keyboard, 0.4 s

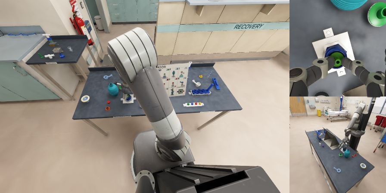R -154 710 506, -13 98 12, 28 -8 96, 12, tips 0 -18 174, 30 102 174, 0 17 178, -30 95 176. Base. Camera 782, 0 82 57, 100 0 0

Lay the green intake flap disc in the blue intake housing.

> d2 r11 s2 z7 thumb 0 -2 0 index 0 2 -1 ring 0 3 -2
